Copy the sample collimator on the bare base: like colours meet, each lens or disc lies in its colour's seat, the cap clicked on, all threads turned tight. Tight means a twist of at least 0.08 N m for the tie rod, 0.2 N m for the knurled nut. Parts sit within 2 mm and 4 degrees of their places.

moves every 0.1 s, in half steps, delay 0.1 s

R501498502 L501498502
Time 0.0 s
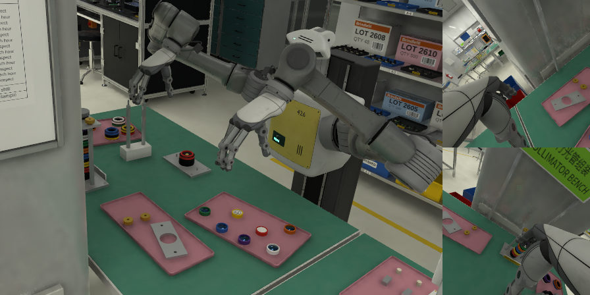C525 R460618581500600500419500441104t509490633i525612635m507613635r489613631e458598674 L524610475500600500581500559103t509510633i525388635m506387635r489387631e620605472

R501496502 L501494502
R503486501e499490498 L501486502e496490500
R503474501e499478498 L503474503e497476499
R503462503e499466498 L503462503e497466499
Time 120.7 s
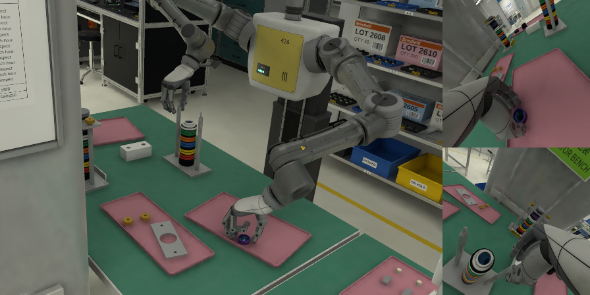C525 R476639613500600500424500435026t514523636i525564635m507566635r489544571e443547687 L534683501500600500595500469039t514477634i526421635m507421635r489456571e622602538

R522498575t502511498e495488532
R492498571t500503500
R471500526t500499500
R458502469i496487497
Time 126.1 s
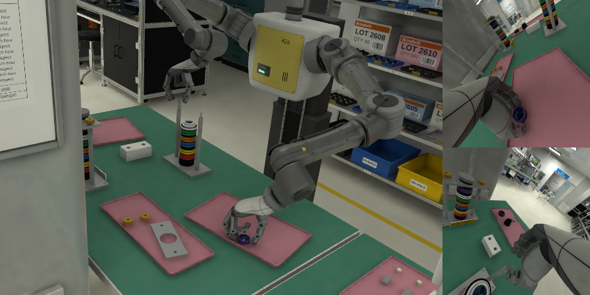C525 R475628617500600500409500541038t514523634i526578635m507577635r489544567e453544667 L534683500500600500595500469039t514477634i526421635m507421635r489456571e623602538

R401478481500488500500t499492500i500509500m500510500r500499503e480492544
R390490481498488501500
R391500487498486501500
R394512495498486501500
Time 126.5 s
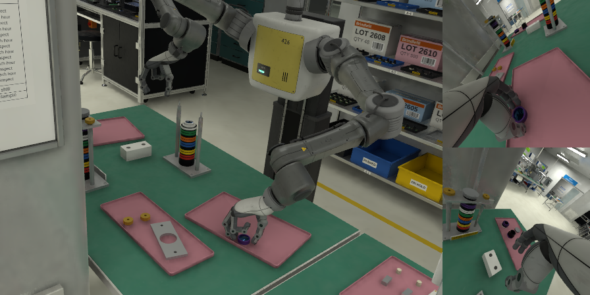C525 R455624613501600500405500533058t513514634i526588635m507588635r489543571e449541677 L534683500500600500595500470039t514477634i526421635m507421635r489456571e623602538

R396524501499486503500
R398534506499486503500
R399544514498486501500
R400550518498486501500
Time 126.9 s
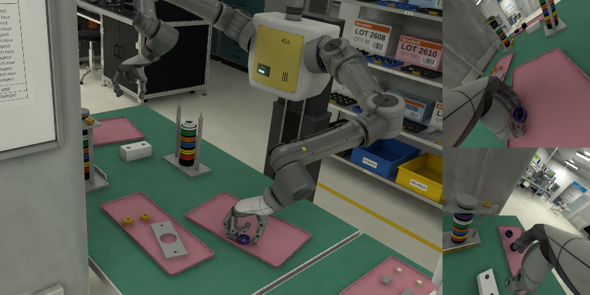C525 R433630612500600501403500523059t513513634i526589635m507589635r489543571e443546685 L534683500500600500595500470039t514477634i526421635m507421635r489456571e623602538

R403554521498486501500
R408556522499486503500
R408556523499488503500
R408556523498488501500
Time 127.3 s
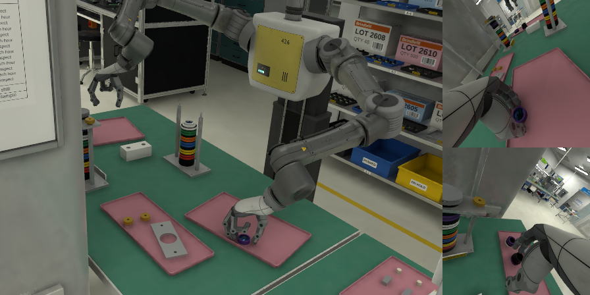C525 R413641616500600501401500513059t513513634i526589635m507589635r489543571e438554692 L534683500500600500595500470039t514477634i526421635m507421635r489456571e623602538

R408556523496486501500
R408558522496486501500e487544516
R408558522498486501500e489546506
R408556522498486501500
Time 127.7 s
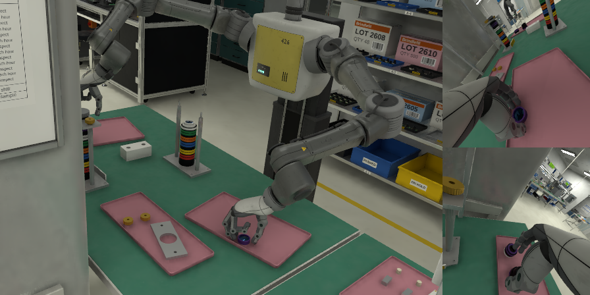C525 R394653621501600501400501503059t513513634i526589635m507589635r489543571e435562697 L534683500500600500595500470039t514477634i526421635m507421635r489456571e623602538

R412556522499486503500
R418556522499486503500
R433554516498486501500
R449550513496488501500
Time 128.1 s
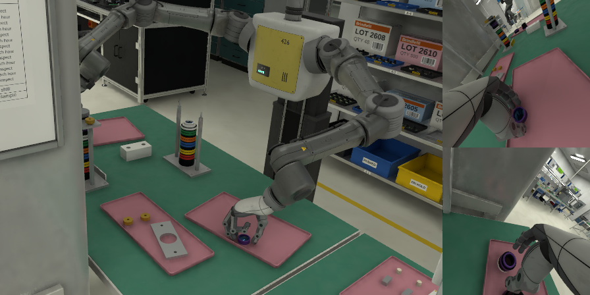C525 R376664625501600501400501493059t513513634i526589635m507589635r489543571e433572698 L534683500500600500595500470039t514477634i526421635m507421635r489456571e623602538

R467542508497488503500
R483532506499490503500
R495518504498494501500
R501506502
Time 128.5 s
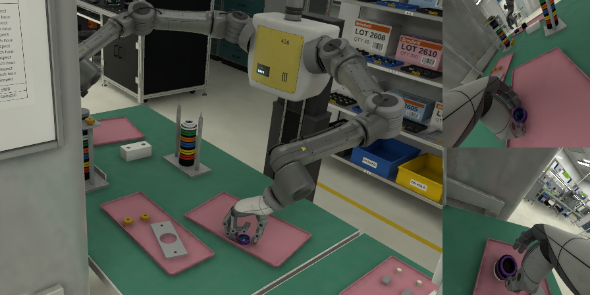C525 R369672626500600501401500485059t513513634i526589635m507589635r489543571e432580698 L534683500500600500595500469039t514477634i526421635m507421635r489456571e623602538

R503500501
R503500501
hold
hold
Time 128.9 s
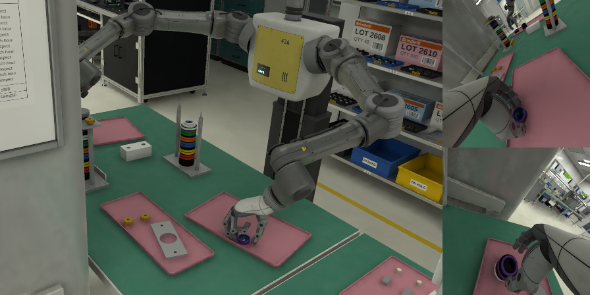C525 R369673626500600500401500485059t513513634i526589635m507589635r489543571e432581699 L534683500500600500595500470039t514477634i526421635m507421635r489456571e623602538

hold
hold
hold
R504498500
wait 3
R501510502t500501500i500499500m500499500
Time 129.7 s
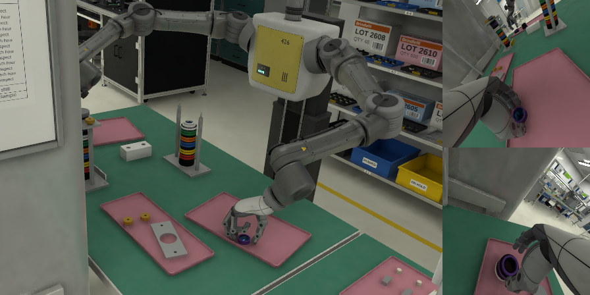C525 R370673626500600500401500485059t513513634i526589635m507589635r489543571e432581699 L534683500500600500595500470039t514477634i526421635m507421635r489456571e623602538

R501524502
R503534501
R503534501i500499500
R501524502
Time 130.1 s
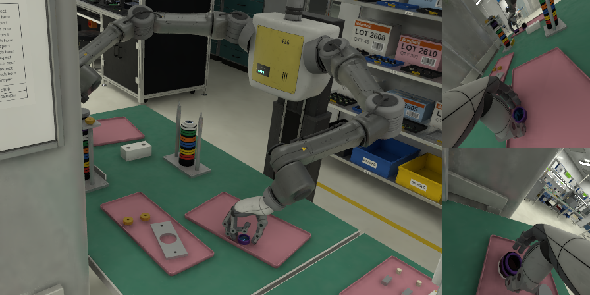C525 R370678625500600500401500485058t513514634i526588635m507588635r489543571e432584697 L534683500500600500595500470039t514477634i526421635m507421635r489456571e623602538

R503516503
R503506501
hold
hold
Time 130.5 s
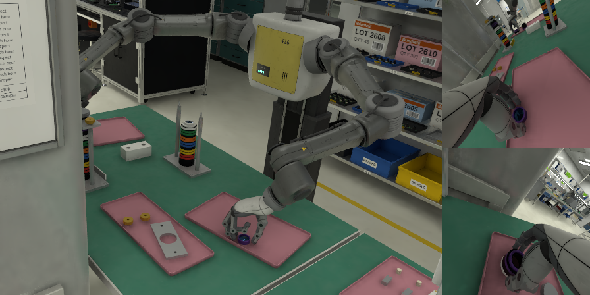C525 R369681626500600500401500485057t513514634i526587635m507588635r489543571e433587696 L534683500500600500595500469039t514477634i526421635m507421635r489456571e623602538

hold
R501498504t501504500i500496500m500497500
R501500504t501505500i500495500m500495500
Ri500495500m500495500
Rt501504500i500495500m500495500
Rt500501500i500499500m500499500
